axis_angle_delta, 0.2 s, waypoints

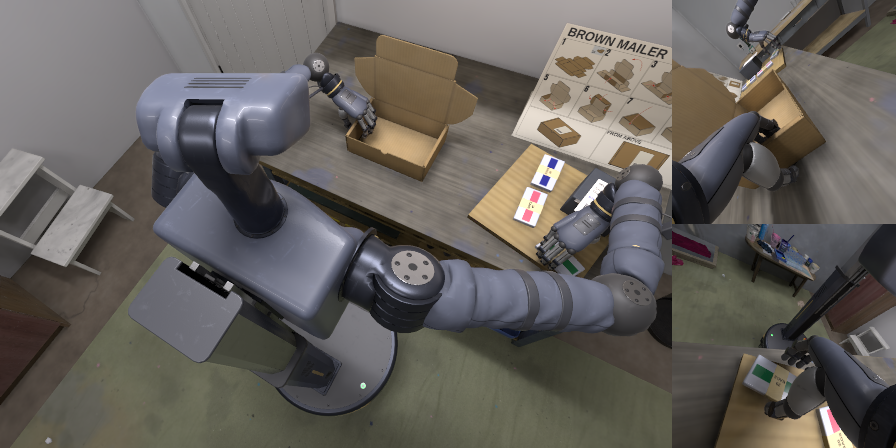R 408 -504 848, -5 -7 -100, -86 51 1, 70, tips 15 3 125, 21 89 126, 4 88 126, -12 90 122, -26 83 111. L 544 127 829, -1 -17 -99, 6 98 -17, 37, tips 16 -20 124, 21 -72 125, 4 -73 125, -12 -73 121, -27 -76 109. Base. Camera -80 -258 1722, 32 29 -90, 49 -86 -11

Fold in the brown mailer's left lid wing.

right position: 0.0 0.0 -1.0; rotation: 0.53 -0.53 -0.67 0.5; gripper: 6.3; thumb: 0.0 0.3 0.0; index: 0.0 -0.4 0.0; middle: 0.0 -0.5 0.0; ring: 0.0 -0.5 0.0; little: -0.1 0.3 -0.1
left position: 0.0 0.1 0.0; gripper: 3.7; thumb: 0.0 0.0 -0.1; index: 0.0 0.0 0.0; middle: 0.0 0.0 0.0; ring: 0.0 0.1 0.0; little: 0.0 -0.1 0.0
base: 0.0 0.0 0.1
